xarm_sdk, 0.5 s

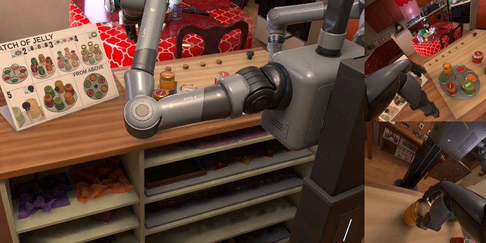R 464 -225 97, 1 -1 -100, -84 55 -1, 50, tips 17 13 123, 27 81 125, 6 80 124, -14 43 56. L 500 340 318, -3 -18 -98, -98 18 0, 95, tips 17 9 123, 29 -102 125, 6 -103 125, -13 -41 67. Base. Camera -694 875 870, 73 -42 -54, -48 -88 4
right.set_servo_cartesian([463.6, -225.3, 97.3, -179.2, -0.1, -123.3])
right.set_gripper_position(446)
right.move_thumb(16.6, 13.3, 123.5)
right.move_index(26.6, 80.8, 124.8)
right.move_middle(5.6, 79.6, 124.1)
right.move_ring(-13.5, 42.7, 56.5)
left.set_servo_cartesian([499.8, 339.7, 317.7, -179.8, -10.7, -100.2])
left.set_gripper_position(843)
left.move_thumb(16.6, 9.1, 122.7)
left.move_index(28.7, -102.3, 124.8)
left.move_middle(5.6, -103.0, 124.8)
left.move_ring(-13.1, -40.5, 66.5)
base.move(0.0, 0.0, 0.0)

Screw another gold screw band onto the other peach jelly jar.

right.set_servo_cartesian([463.7, -227.0, 94.9, -179.5, 0.6, -180.3])
right.set_gripper_position(314)
right.move_thumb(20.1, 43.6, 116.7)
right.move_index(25.8, 65.1, 122.8)
right.move_middle(5.6, 64.7, 120.4)
right.move_ring(-13.4, 42.8, 56.4)
left.set_servo_cartesian([500.2, 339.4, 317.9, -179.8, -10.6, -100.2])
left.set_gripper_position(846)
left.move_thumb(16.8, 9.2, 122.7)
left.move_index(28.5, -102.6, 124.8)
left.move_middle(5.6, -103.3, 125.1)
left.move_ring(-13.3, -40.5, 66.6)
